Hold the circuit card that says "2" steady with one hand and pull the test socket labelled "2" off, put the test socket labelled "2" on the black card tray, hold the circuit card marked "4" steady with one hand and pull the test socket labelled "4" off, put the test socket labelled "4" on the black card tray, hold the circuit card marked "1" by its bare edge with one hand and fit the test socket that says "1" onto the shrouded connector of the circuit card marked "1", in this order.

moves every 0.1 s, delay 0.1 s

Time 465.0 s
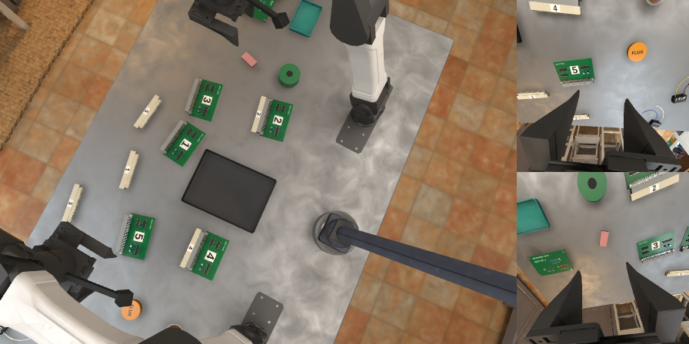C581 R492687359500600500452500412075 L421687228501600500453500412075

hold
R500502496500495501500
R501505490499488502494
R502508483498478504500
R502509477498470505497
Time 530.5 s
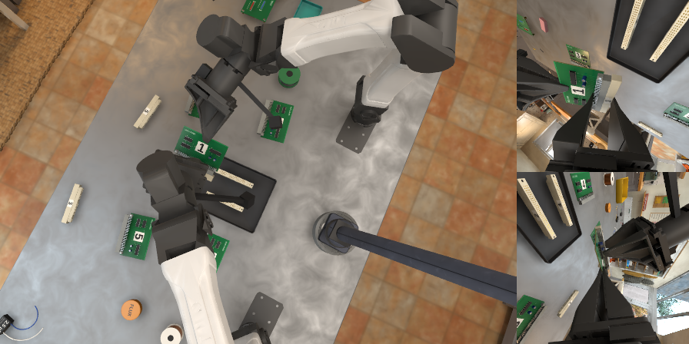C581 R470681294438542434479410462001 L465686281479579557461547421029

hold
L499500500500500500500
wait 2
R500497499499499501519
R501497501
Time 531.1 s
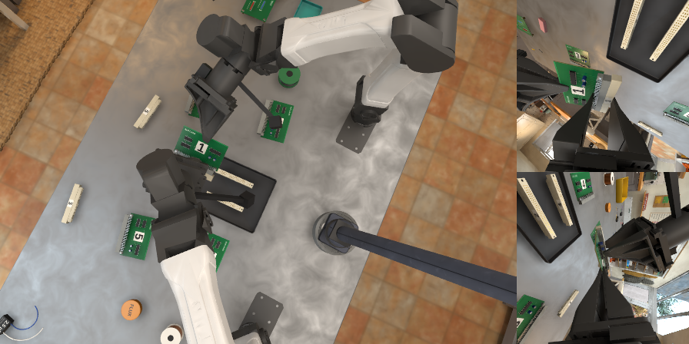C581 R470680294438542433479410462007 L465686281479580556461546420029

R505493509
R509490520501500500520 L499501500500501500500
R516490533507500496500 L495504499500505501500
R522493541512500493517 L492508499499511503500
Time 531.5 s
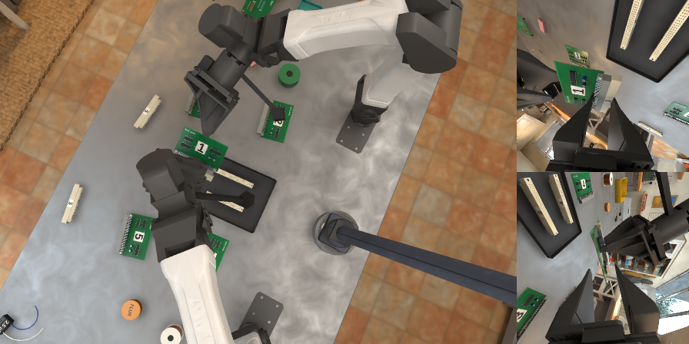C581 R473678301439545435478411460039 L464687281480580556459546421029

R523496538513500492500 L488511506499522506500
R519499530511500494500 L487513514498532508500
R511499518507500496500 L487514520498539510500
R505499508 L488514522498541510500
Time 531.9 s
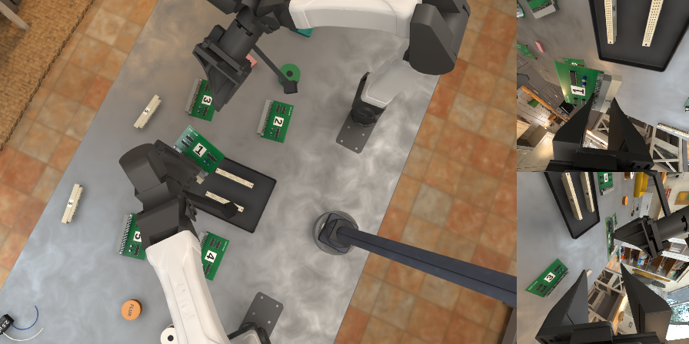C581 R479677312443558442472419448056 L460691283491581558435539435029

L487515523497541510500
L487515524497542510500
L487515523497542510500
L487516523497542510500
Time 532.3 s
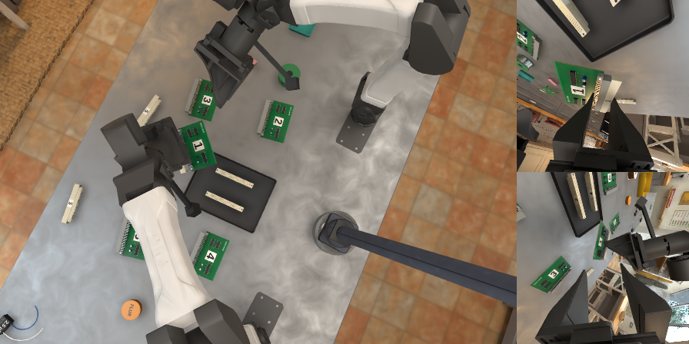C581 R480677313443559442471420447056 L455697293513584552404525484029

L486516522497542510500
L486516521497541509500
L486517521497541509500
L488521520497537509500
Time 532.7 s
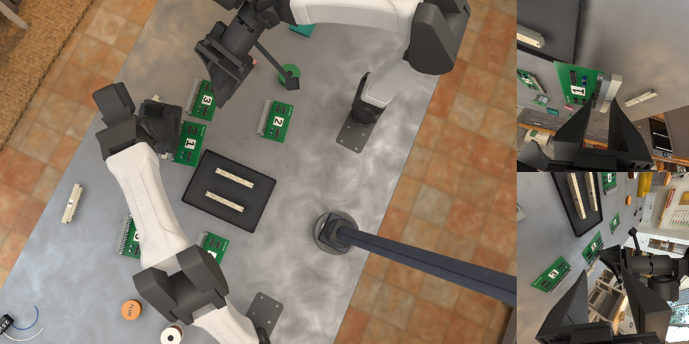C581 R480677313443559442471420447056 L450702299525588540405514529029

L492525514498525506500
L496527507500513503500
L499524503
L501522500
